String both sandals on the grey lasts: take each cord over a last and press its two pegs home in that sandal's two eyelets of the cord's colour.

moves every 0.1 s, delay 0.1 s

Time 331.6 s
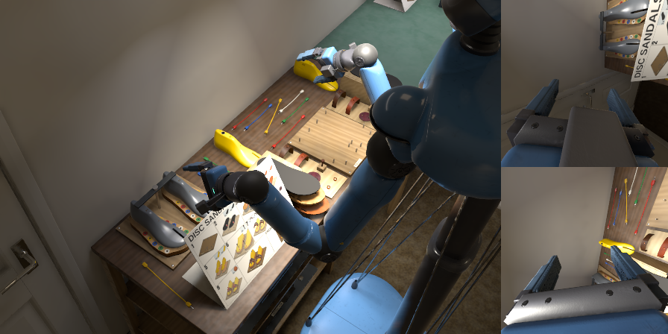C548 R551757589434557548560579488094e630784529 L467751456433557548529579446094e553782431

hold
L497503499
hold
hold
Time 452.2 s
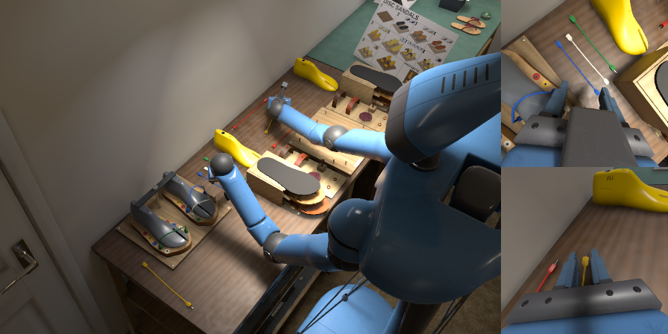C548 R536863675509548587599500490025e580814564 L478843538495588547600500509060e526836461

R500502500
R500501500499500500474
R500501500
hold
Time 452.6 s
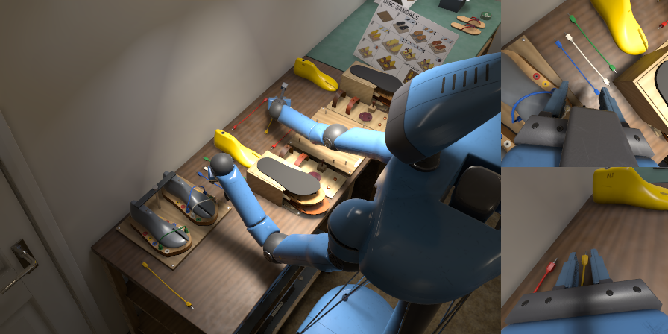C548 R536864675509549587599500490025e580814564 L478843538495588547600500509060e526836461

hold
hold
hold
hold
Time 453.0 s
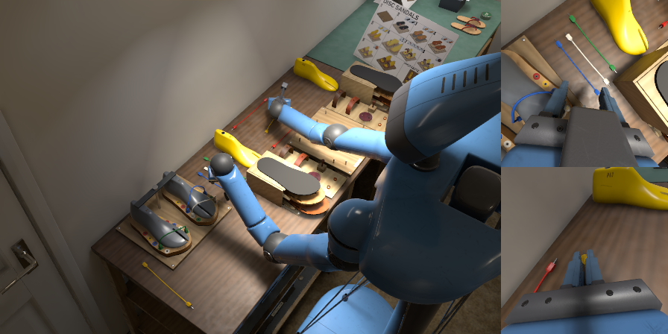C548 R536864675509549587599500490011e580814564 L478843538495588547600500509060e526836461

hold
R500493500
R499483498500502501500
R496471488497508505500
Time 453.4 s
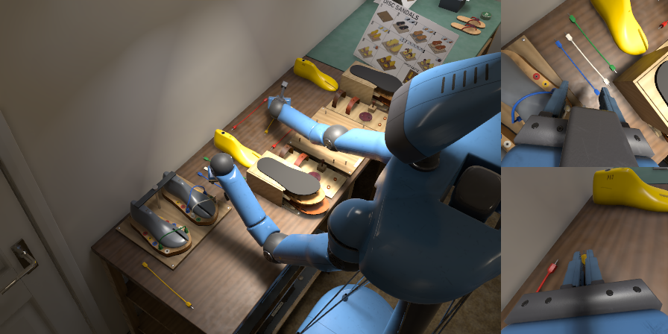C548 R536861675509549587599500489010e581815564 L478843538495588547600500509060e526836461

R491462475494513509500
R486455466491515513500 L500501499
R485452462488514516500
R483452460487512518500
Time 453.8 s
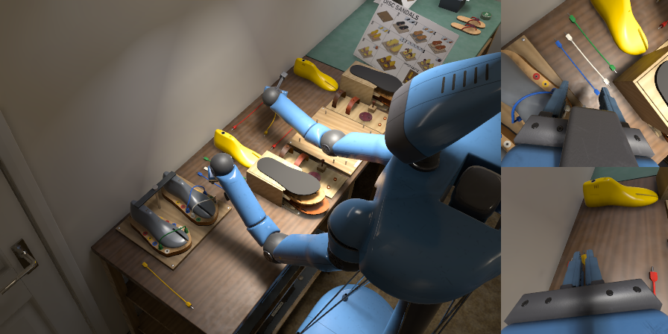C548 R532844663516560579595514471010e578817560 L478843538495588547600500509060e526836461

R482453460487509519500
R480455459487505520500
R479456459487501520500
R476457458487498519500
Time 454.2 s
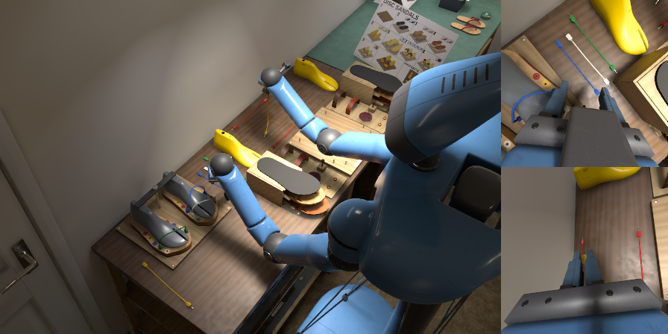C548 R524823646503577564584533457010e574814558 L478843538495588547600500509060e526836461

R474458457488495518500
R472462456489492517500
R471464455490490517500
R469469454492488516500
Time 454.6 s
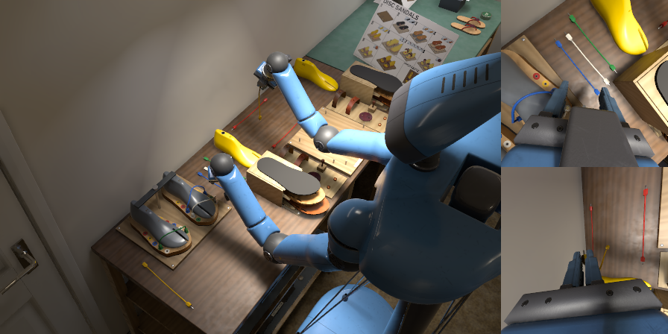C548 R512805627476584549578547458010e571810558 L478843538495588547600500509060e526836461

R467473452493485514500
R465480450494483512500
R464487448495481510500
R464497447496480507500
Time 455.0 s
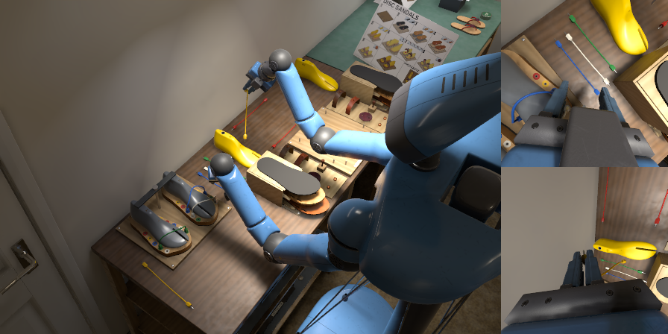C548 R498795605450581533576558471010e567809555 L478843538495588547600500509060e526836461

R464505446497479505500
R466512447499479503500
R469516450500480502500
R474516458500484501500
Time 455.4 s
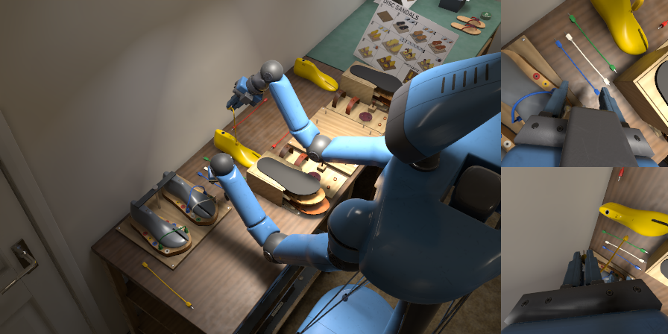C548 R483797582438578513578563493010e564812548 L478843538495588547600500509060e526836461

R480513468500488501500
R488509480500492501500
R494506489500496501500
R497503495500498501500 L501501500500499500500
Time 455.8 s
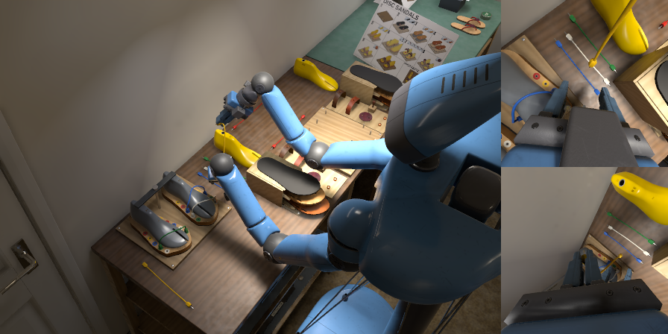C548 R475802570436577502577564506010e562814542 L478843538495588547600500509060e526836461

R499501498500499500500
R500501499
hold
hold
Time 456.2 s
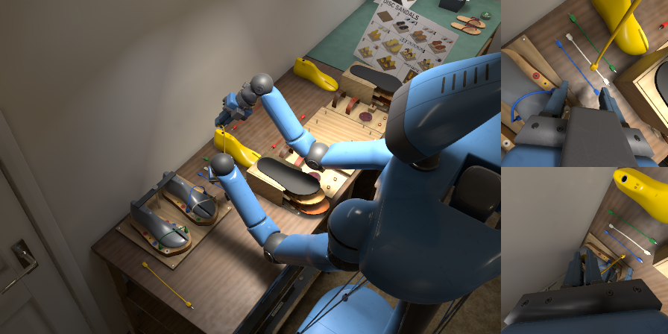C548 R475803569436577502577564507010e562814541 L478843538495588547599500510060e526836461

hold
hold
hold
hold
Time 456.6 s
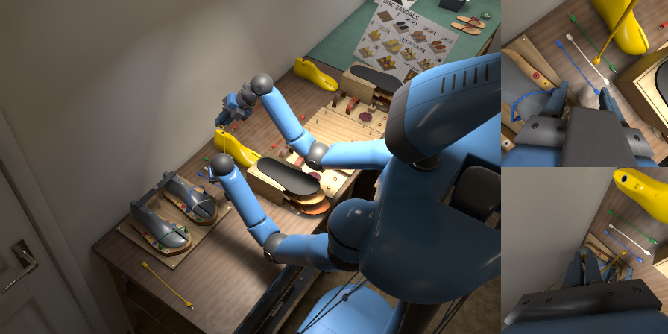C548 R475803569436577502577564507010e562814541 L478843538495588547599500510060e526836461

hold
hold
hold
hold
